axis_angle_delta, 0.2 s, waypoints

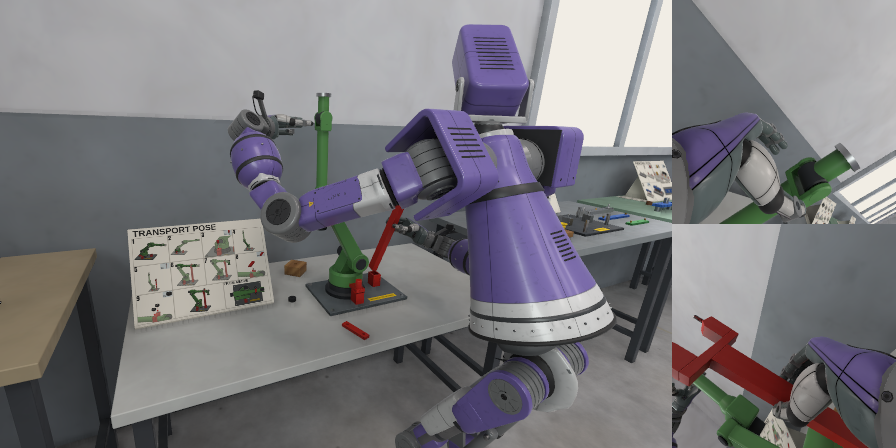R 476 -127 266, 11 96 25, 97 -16 20, 23, tips 12 28 124, 21 67 125, 4 67 125, -10 43 56. L 556 204 604, -13 -99 1, -99 13 0, 72, tips 15 -3 124, 24 -90 125, 6 -90 125, -10 -40 66. Base. Camera -410 723 614, 79 -54 -29, -55 -83 4

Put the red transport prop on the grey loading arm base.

right position: -0.1 -0.2 -0.6; rotation: -0.29 -0.48 0.83 0.1; gripper: 0.9; thumb: 0.7 4.0 -1.9; index: -0.1 -2.3 -0.9; middle: 0.1 -2.1 -1.0; ring: 0.0 0.0 0.0
left position: -0.1 0.0 0.0; rotation: -0.53 -0.12 0.84 0.3; gripper: 7.2; thumb: 0.0 0.0 0.0; index: 0.0 0.0 0.0; middle: 0.0 0.0 0.0; ring: 0.0 0.0 0.0
base: 0.0 0.0 0.0
